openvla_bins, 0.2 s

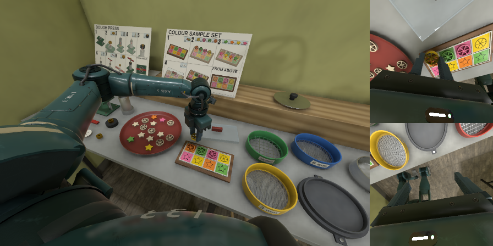R 377 172 197, 0 74 67, 87 33 -37, 110. L 44 51 561, -2 74 67, 51 58 -63, 34. Base. Head 30 42. Camera 481, 0 -74 -67

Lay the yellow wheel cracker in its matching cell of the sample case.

128 128 128 128 128 128 255 166 146 108 129 138 137 73 128 128 128 128 128
